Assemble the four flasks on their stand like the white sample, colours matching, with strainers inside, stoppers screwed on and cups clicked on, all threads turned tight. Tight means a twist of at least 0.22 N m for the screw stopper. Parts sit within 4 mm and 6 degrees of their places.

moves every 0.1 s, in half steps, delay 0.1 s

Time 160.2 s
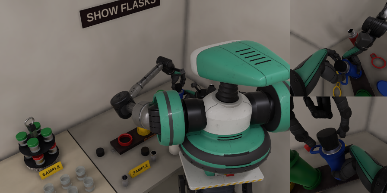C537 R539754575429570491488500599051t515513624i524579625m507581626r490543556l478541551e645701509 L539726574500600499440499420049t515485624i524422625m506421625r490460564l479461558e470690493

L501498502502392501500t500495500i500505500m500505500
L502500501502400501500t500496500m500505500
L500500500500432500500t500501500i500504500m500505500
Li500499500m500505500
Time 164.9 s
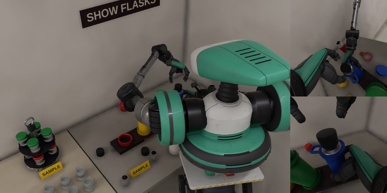C537 R539754575429570491488500599069t515505624i524589625m507589625r490540566l479540559e645701509 L539715574500600500403500476062t515492624i524415625m506415625r490459566l479461559e477684499

Rt500505500i500496500m500496500 L500510500
Rt500506500i500495500m500495500 L500520500t500497500i500502500m500502500
Rt500506500i500495500m500495500 L500534500t500494500
Rt500506500i500495500m500495500 L500540500t500497500i500502500
Rt500500501i500495500m500495500 L501540498t500495500i500505500m500505500
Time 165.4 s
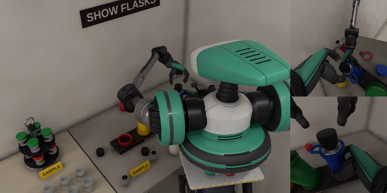C537 R539754575429570491488500599059t515510624i524584625m507584625r490540566l479540559e645701509 L539720574500600500403500476057t515488624i524417625m506416625r490459566l479461559e478686499

Rt500499500i500495500m500495500 L501530498t500496500i500505500m500505500
Ri500495500m499500500 L500520500t500496500i500505500m500505500
Ri500495500m500501500 L500510500t500496500i500505500m500505500
Rt500507500i499498500m500496499 L500504500t500496500i500505500m500505500
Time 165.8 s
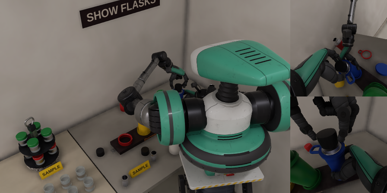C537 R539754575429570491488500599056t515509624i524579625m507581626r490540566l479540559e645701509 L539726574500600500403500476048t515485624i524421625m506421625r490459566l479461559e478688498

Rt501521498i499492499m500489498r500500498l500500498 Li500505500m500505500
Rt502533494i498486497m499484496r500500497 Lt500497500i500505500m500505500
Rt503535493i498483497m499483496l500500497 Lt500496500i500499500m500505500
Rt503536492i498481496m499481495r500500497 Li500499500m500505500
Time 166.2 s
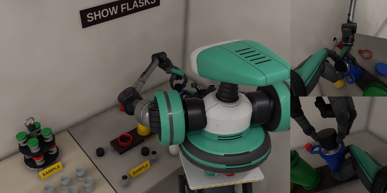C537 R539754575429570491488500599052t515511624i524578625m506580625r490540564l479540558e645701509 L539726574500600500403500476039t515481624i524426625m506427625r490459566l479461559e478689498

Rr500500497l501501498 Lt500494499i499505499m500503499
Rm500482495l501501498 Lt501482496i499511498m500509496r500500497l500499498
Rr500500497l500501498 Lt502477494i499513497m500512495l501500497
L501498498500506500500l501499497
Rt502536491r500501497l500500498 L501498498500530500500t502476493i498513497m500513496r500500497l501499497
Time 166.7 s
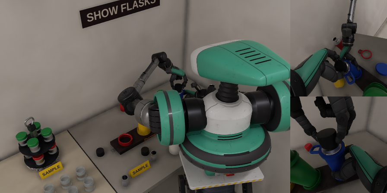C537 R539754575429570491488500599051t515511624i524577625m506579625r490540560l479541554e645701509 L539726574500600500403500476035t516478624i524428625m506429625r491459563l479461557e478689498

L500498500500552500500t501474493i498514497
Rl500501498 L502498501500540500500t500471491i498516496m500514495r499500497l500500498
Rr499501498 L502498499500518500500t499468489i499518496m500514495r499500497l500500498
Lt497468489l500500498
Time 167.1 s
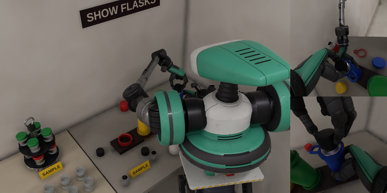C537 R539754575429570492488499599051t515511625i524577625m506579625r491541557l479541552e645701509 L539726575500600500400500500033t519478624i523428625m506431625r490459561l479460554e484686502

Lr500499497l500499498
L499500498500506500500i498519495m500514495
L501500498500530500500
L501500498500552500500t496469489r500499499l500499499
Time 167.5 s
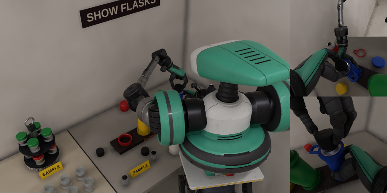C537 R539754575429570492488499599051t516511625i524576625m506578625r490542556l478542551e645702508 L539726574500600500400500503033t520477624i524427625m506431625r490459557l478459552e484686502

L502500499500542500500
Rt500537491i499484497m500484497r500501500 Lt493469489m500512496r500499499
L499500498499506502500
Lt490469489m500511496r500499499
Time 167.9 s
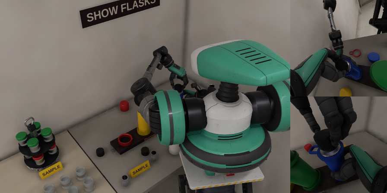C537 R539754575428569493489499599051t516510625i524576625m506578624r490542556l478542551e645702508 L539726575501600500404501526032t522477624i522427625m506433625r490458556l478458551e492682506

hold
Rt499529495i498488498m500488498 Lt493476493i500515497m500508497
Rt499510500i499496500m500496500 Lt497492498i500505499m500503499
R502500501496498499500t500499500i500501500m500501500 Lt501500500i500499500m500499500r500501500
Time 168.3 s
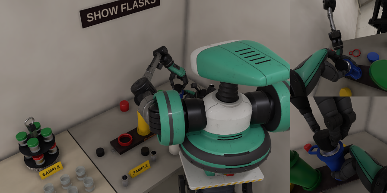C537 R539754575428569493489499599052t516510625i524576625m507578625r490543556l478542551e645702508 L539726574500600500404500527032t521477624i522427625m505433625r490457556l478458551e493682506

Rt500499500i500501500 Lt500501500i500499500
R501500498t500499500i500502500m500502500 Lt500502500i500498500m500498500
Rt500499500i500503500m500502500 L500500500500502500500t499502500i500498500m500497500
R502496499t499496499i500508500m500507500r500499502l500499501 L500496500t499503500i500497500m500496500
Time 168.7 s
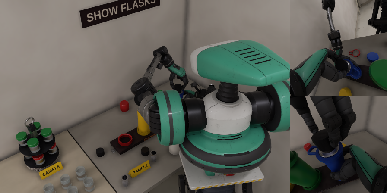C537 R539754575429570492489500599057t517506625i524578625m507580625r490543556l478542551e645701509 L539726574500600500404500528037t522480624i522424626m505431625r490458556l478458551e493682506

R510488501t499493499i500512500m500512500l500498503 L500484500500500500500t497508500i500492500m501488500r500500503l500501501
R522476502502498501500t499493499i500513500m500513500r500498506l501497504 L498468499500498500500t495512500i501488500m501484500r500501504l501502505
R536460504t499496500m500508500r500499504l501499505e538466504 L496456501500494500500t495510500i501491500r500502507l500501504
R546446504e547454502 L493454502500490500500t496506500i501497500l500501503
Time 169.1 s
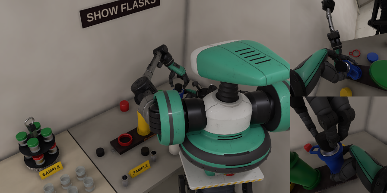C537 R542752576429570491488500599074t516501624i524590625m507591625r490541559l478540554e647699509 L539723574500600500404500528053t520487624i522417626m506420625r490458558l478459553e492680506

R547434502500498500500i499501500r500500502l500500503e549448501 L488464505500484500500r500501504l501502503
R542426497501496498500t500501500r500500502 L483474508500480500500t498502500i501500499m500498500
R540438482500490494500m500499500r500500502l500500502 L476488510500472500500t499507500i500494499m500493500r500500502l501501503e467498491
R541450470500484492500r500500502 L471492515500466500500t499511500i500489500m500489500
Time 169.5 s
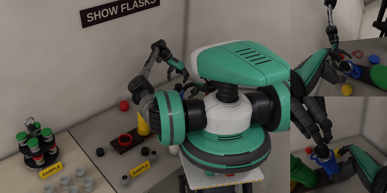C537 R552738575430570491486499599079t515500624i524594625m507594625r490541563l478539558e659687508 L536716576500600500401500515066t515494624i524413625m506413625r490460564l479462557e487679505

R554464455501476488500r500500502 L469496514500462500500
R563474443504470485500 L469498514500462500500t500505500r500500501l500499501
R567486437507466483500 L469500516500462500500
R565500437507464481500 L469504516500462500500
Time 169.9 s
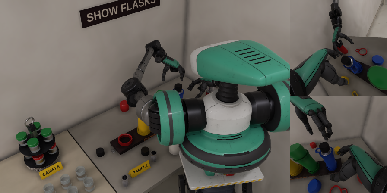C537 R562731567437576482472499596078t515500624i523594625m507593625r490541565l478539559e668678504 L530715579500600500400500492086t515504624i524403625m506403625r490460566l479462559e481680502

R558510439507464481500 L467514516500460500500
R549518443507464483500 L467522516500460500500
R538522446509464484500 L467532516500460500500
R528524452511464484500 L467538516502462501500
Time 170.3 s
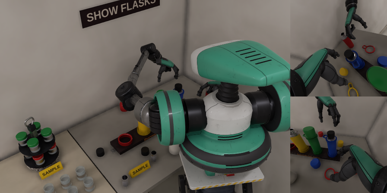C537 R576733553455585473447499585078t515500624i523594625m507593625r490541565l478539559e677674495 L523718582500600499408500461086t515504624i524402625m506402625r490460566l479461559e474683498

R516524457511466484500 L467544516502462501500
R507522460512466485500 L469544516500462500500
R493522465514466487500 L469544516500460500500
R481522470514466487500 L467544514500460500500e481510485
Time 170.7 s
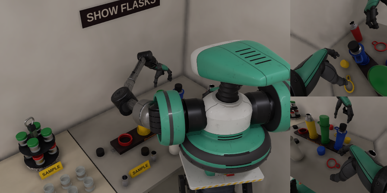C537 R579738545470591471430499571078t515500624i523594625m507593625r490541565l478539559e678675494 L517726586500600500420500440086t515504624i524403625m506402625r490460566l479461559e471687494

R467522476514466487500 L467544516502462501500
R456522480515466490500e467504539 L467544516502462501500
R444522485517466492500 L469544516500460500500
R434520490517468492500 L467542516500460500500
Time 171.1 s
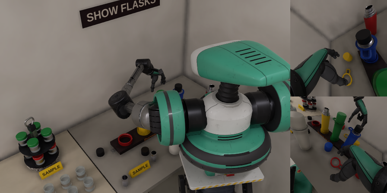C537 R574743539485596475414500552078t515500624i523594625m507593625r490541565l478539559e673676500 L510735589500600500440500420086t515504624i524403625m506402625r490460566l479461559e468689491

R424520492517468492500 L467544516500462500500
R416522496519466493500 L467544516500462500500
R409522498520466495500 L469544516500460500500
R404522501519468497500 L469544514501462502500
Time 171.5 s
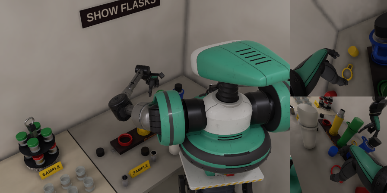C537 R559748538496599485404500530078t515500624i523594625m507593625r490541565l478539559e660680510 L503744592501600499465500406086t515504624i524403625m506402625r490460566l479461559e468692490

R410522502517472498500e413514538 L472540513501466502500
R420522503515474498500e419510530 L476538512500470500500
R439520504513480499500 L483544510500476500500
R458518501508486500500 L488550505500484500500
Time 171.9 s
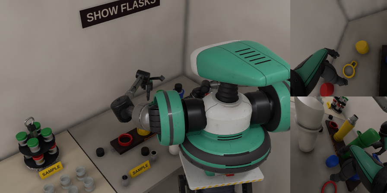C537 R541753539500600496400500508078t515500624i523594625m507593625r490541565l478539559e643683518 L497753595500600500489500401086t515504624i524403625m506402625r490460566l479461559e470695490

R479512501 L495548503501492502500
L498540501501496502500
L500524500
L498508499
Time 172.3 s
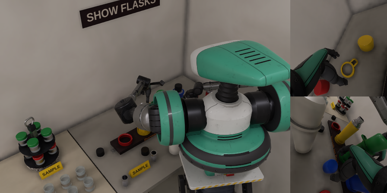C537 R535755540501600500400501502078t515500624i523594625m507593625r490541565l478539559e636685519 L495763596500600500497500400086t515504624i524403625m506402625r490460566l479461559e474698491

hold
hold
Le495488503
Le490476508
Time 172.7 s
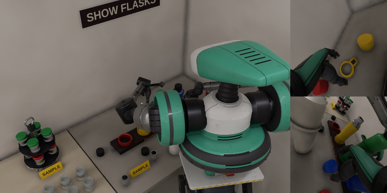C537 R535755540500600500400500502078t515500624i523594625m507593625r490541565l478539559e637685519 L495764596499600500497500400086t515504624i524403625m506402625r490460566l479461559e474697491

L500498500e487468511
Le489466511
Le491464512
L500498500e494464513
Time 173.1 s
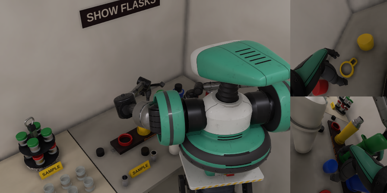C537 R535755540500600500400500502078t515500624i523594625m507593625r490541565l478539559e637685519 L495764596499600500497500400086t515504624i524403625m506402625r490460566l479461559e472690494

R500500500 Le496464514
Le500464516
Le502466515
Le505466514
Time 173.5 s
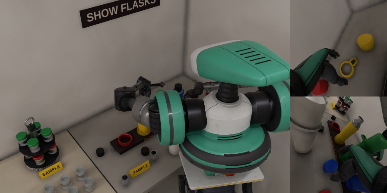C537 R535755540500600500400500502078t515500624i523594625m507593625r490541565l478539559e637685519 L495764596499600500497500400086t515504624i524403625m506402625r490460566l479461559e471685496

hold
hold
hold
L502508499
L502516499501500498500t500499500m500501500
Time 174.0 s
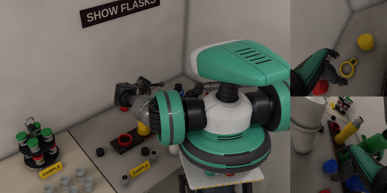C537 R535755540500600500400500502078t515500624i523594625m507593625r490541565l478539559e637685519 L495764596499600500497500400086t515504624i524403625m506402625r490460566l479461559e472680497

L502524499t500495501i500502501m500503501r500499499
L501530498502498499500t500499500i500502500m500502500r500499500e510512503
L502538499t500496500i500502500m500502500e515516504
L500538500t500493501i500503500m500504500r500500497l500500498e519520505
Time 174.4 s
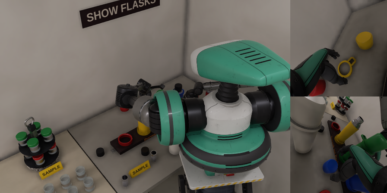C537 R535755540500600500400500502078t515500624i523594625m507593625r490541565l478539559e637685519 L496770595501600501498501400082t515501625i523405626m506405625r490459566l479461559e474684498

L500532500t500501500i500499500m500499500r500501500l500500501
L500524500t500500499i500501499m500501500l500500501
L500516500t500501500i500500499m500501500l500500501
L501510498t500494500i500503500m500505500r500499499l500500498
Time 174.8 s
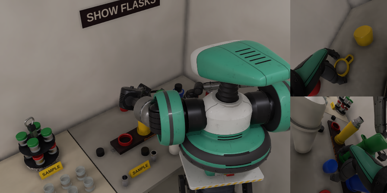C537 R535755540500600500400500502078t515500624i523594625m507593625r490541565l478539559e637685519 L496776596501600501498501400079t515500625i523405626m506406625r490460565l479461560e477687498

Lt501487501i500505501m500507500r500500497l501500497
Lt501489501i500504501m500505500
Lt501492500m500502500r500500497l501499497
Lt501496500m500499500r500500497
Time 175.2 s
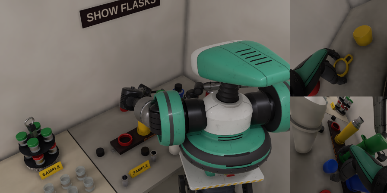C537 R535755540500600500400500502078t515500624i523594625m507593625r490541565l478539559e637685519 L496776595501600501498501400071t514497625i523410626m506412625r491460563l479461557e478687498

Lt501499500i500499500m500497500l500500498
L498506499t501500500r499499499l500500499
L498502499t501496500i500500499m500502500r499499500l500500501
Lt501491500i500503500m500505500l500499500
Lt501488500i500505500m500507500r500499498l500499499
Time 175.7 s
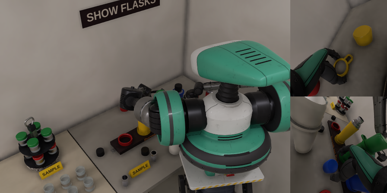C537 R535755540500600500400500502078t515500624i523594625m507593625r490541565l478539559e637685519 L496776595501600501498501400070t515496624i523410626m506411625r490459561l479460555e477687498

Lt501487500i500506500m500506500l500500498
Lt500488500i500505500m500506500r500499497l500499498
Li500505500m500507500r500499497l500499498
Lt500488499m500507499l500499498
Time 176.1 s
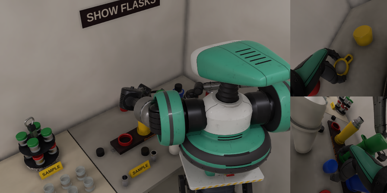C537 R535755540500600500400500502078t515500624i523594625m507593625r490541565l478539559e637685519 L496776595501600501498501400062t515492625i524414626m506415625r490458558l478459553e477687498

L498500499r500499498
L498490499l500500499
L495476496502498501500
L486456490502494501500
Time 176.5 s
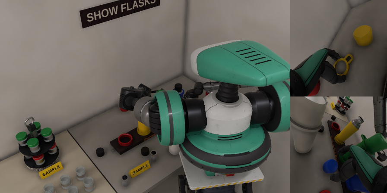C537 R535755540500600500400500502078t515500624i523594625m507593625r490541565l478539559e637685519 L496775595501600501498501400061t515491624i524415626m506415625r490458556l478458551e477686498

L476440481500488500500
L461428469500478500500
L450426457498470499500e434448461
L441428449498464499500
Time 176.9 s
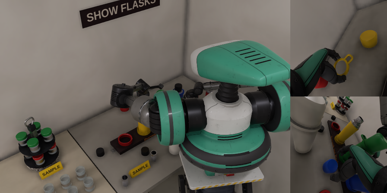C537 R535755540500600500400500502078t515500624i523594625m507593625r490541565l478539559e637685519 L491764592500600502507502400061t515491624i524415626m506415625r490457556l478458551e466679494

L443434445498462499500
L447438442498462499500
L454438442498462499500
L462438442498462499500
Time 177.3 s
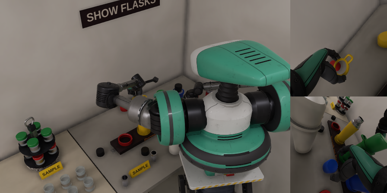C537 R535755540500600500400500502078t515500624i523594625m507593625r490541565l478539559e637685519 L478748579500600501536501407061t515491624i524415626m506415625r490457556l478458551e452669481

L471440440498462499500
L484440438498460499500e477472465
L492440438496460499500
L503438437496462499500
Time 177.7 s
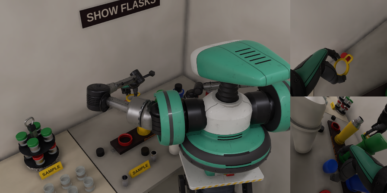C537 R535755540500600500400500502078t515500624i523594625m507593625r490541565l478539559e637685519 L473737569500600502557501418061t515491624i524415626m506415625r490457556l478458551e447666475

L514442435496462499500
L524442434498462499500
L533444434498462501500
L541454434496462501500e505482512
